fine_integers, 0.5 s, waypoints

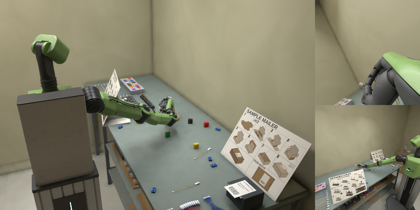R 493 -705 135, 96 25 -15, 29 -82 49, 0, tips 18 39 106, 19 51 108, 6 44 70, -10 40 63. Base. Camera -1169 2 913, 85 -34 -41, -38 -92 -1
49315,-70466,13545,20902,8615,19279,0,1771,3918,10629,1922,5146,10804,645,4369,7048,-991,4031,6263,0,0,0

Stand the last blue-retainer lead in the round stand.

49358,-70110,13185,20255,9638,17720,10,1774,4139,10619,2001,4951,10652,634,4366,7102,-994,4033,6255,-6,0,-13
